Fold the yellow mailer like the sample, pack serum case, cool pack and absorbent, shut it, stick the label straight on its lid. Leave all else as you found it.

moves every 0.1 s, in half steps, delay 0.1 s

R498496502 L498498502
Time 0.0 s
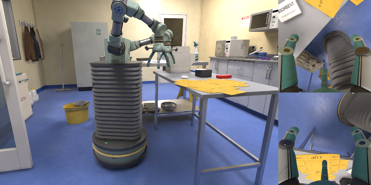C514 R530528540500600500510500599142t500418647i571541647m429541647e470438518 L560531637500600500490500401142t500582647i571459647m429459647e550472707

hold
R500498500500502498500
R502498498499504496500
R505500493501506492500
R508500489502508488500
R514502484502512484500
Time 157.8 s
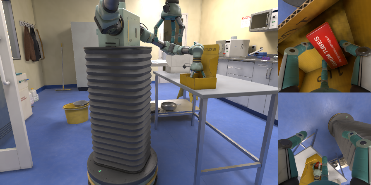C514 R533490458497600501442497581105t500440647i552530647m448530647e486435408 L605562570500600500483500599076t500555647i536479646m464479646e566501629

Lt500496500
hold
hold
L498494500
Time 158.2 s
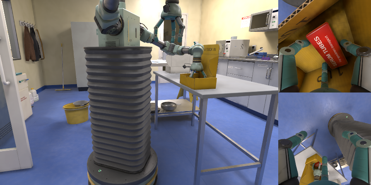C514 R533490458497600501442497581105t500440647i552530647m448530647e486435408 L605562570500600500483500599092t500555647i546473647m453473646e566501629

L498474500
L498450500
L498420500
L496402501
L490388499
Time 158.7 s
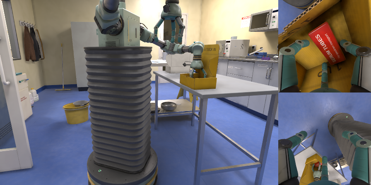C514 R533490458497600501442497581105t500440647i552530647m448530647e486435408 L605557570500600500483500599092t500555647i546473647m453473646e567498630

L477384497
L454392493
L432402490
L411416485
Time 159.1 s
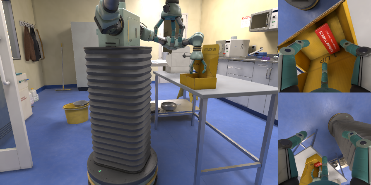C514 R533490458497600501442497581105t500440647i552530647m448530647e486435408 L603540570500600500483500599092t500555647i546473647m453473646e570489632

L405426486
L426448489
hold
hold
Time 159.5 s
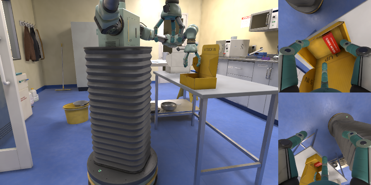C514 R533490458497600501442497581105t500440647i552530647m448530647e486435408 L590529567501600500483500599092t500555647i546473647m453473646e570484633

hold
hold
hold
L503456510500510500500
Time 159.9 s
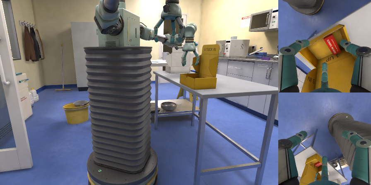C514 R533490458497600501442497581105t500440647i552530647m448530647e486435408 L588527567500600500483500599092t500555647i546473647m453473646e570484633

L511414519500518500500
L518376528500526500500
L519364532500530500500
L521360533500532500500
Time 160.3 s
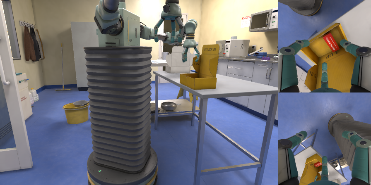C514 R533490458497600501442497581105t500440647i552530647m448530647e486435408 L590518569500600500490500600092t500555647i546473647m453473646e571477634

L523360535500534500500e494388513
L531364544500538500500
L536374553500540500500
L547394570500544500500
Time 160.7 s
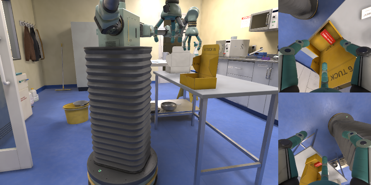C514 R533490458497600501442497581105t500440647i552530647m448530647e486435408 L594498574500600500508500600092t500555647i546473647m453473646e570461637

L559418582500548500500
L569446597500550500500
L576470604500552500500
L579486610500552500500
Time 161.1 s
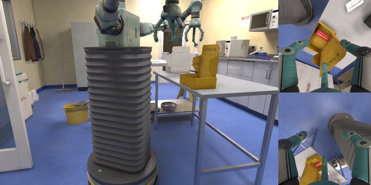C514 R533490458497600501442497581105t500440647i552530647m448530647e486435408 L602484585499600500531501595092t500555647i546473647m453473646e566449641

L581494613502552498500
L581496613502552498500
L581496613502552498500
L577496608502552498500
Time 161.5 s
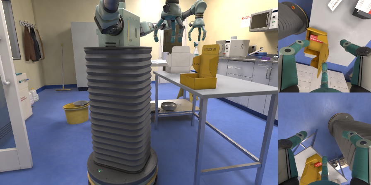C514 R533490459497600501442497581105t500440647i552530647m448530647e486435408 L615482602499600500556501583092t500555647i546473647m453473646e563445644

L574496602502552498500
L566498593502552498500
L561496584502552498500
L551496573500550498500
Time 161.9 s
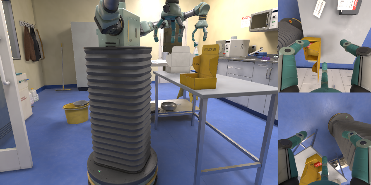C514 R533490459497600501442497581105t500440647i552530647m448530647e486435408 L627482618499600500576501565092t500555647i546473647m453473646e563442642

L544496562500552498500
L536496555502552498500
L533498548502550500500
L523496533502536500500
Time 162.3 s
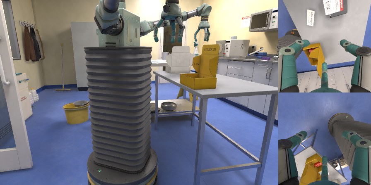C514 R533490459497600501442497581105t500440647i552530647m448530647e486435408 L635482629500600499590501543092t500555647i546473647m453473646e567440636

hold
hold
hold
hold
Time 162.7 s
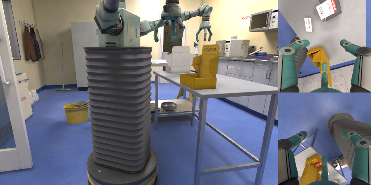C514 R533490459497600501442497581105t500440647i552530647m448530647e486435408 L638482633499600500596501528092t500555647i546473647m453473646e570440630

hold
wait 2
L493498497
L492498497
hold
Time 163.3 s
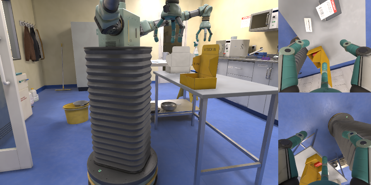C514 R533490459497600501442497581105t500440647i552530647m448530647e486435408 L638482634499600500596500528092t500555647i546473647m453473646e570440630

L492496497
hold
hold
hold
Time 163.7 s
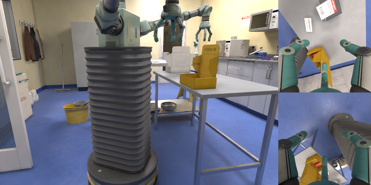C514 R533490459497600501442497581105t500440647i552530647m448530647e486435408 L638482633500600500596500528092t500555647i546473647m453473646e569440631

hold
B499503500
B499509500
B497516500
B496523500
